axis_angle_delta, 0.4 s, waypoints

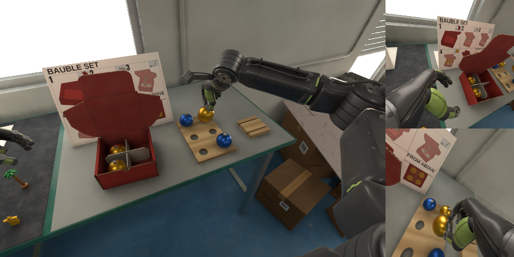R 573 -296 149, 0 1 -100, 98 -19 0, 2, tips 18 34 106, 19 57 108, 7 45 65, -10 41 58, -22 41 52. L 537 244 192, -25 -68 -69, -96 8 26, 57, tips 15 -11 124, 23 -83 125, 7 -83 125, -10 -40 66, -22 -39 60. Base. Camera 99 -33 533, 68 -29 -67, -40 -92 0

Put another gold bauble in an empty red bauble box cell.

right position: -1.4 9.9 0.0; rotation: 0.03 -0.08 -1.00 14.4; gripper: 0.0; thumb: 0.1 0.2 -0.1; index: 0.0 -0.4 -0.1; middle: 0.0 0.0 -0.1; ring: 0.0 0.2 -0.1; little: 0.1 0.0 0.1
left position: 0.0 0.1 0.0; rotation: -0.99 0.11 -0.10 0.1; gripper: 5.8; thumb: 0.0 0.0 0.0; index: 0.0 0.0 0.0; middle: 0.0 0.0 0.0; ring: 0.0 0.0 -0.1; little: 0.0 0.0 0.0
base: 0.0 0.0 0.0
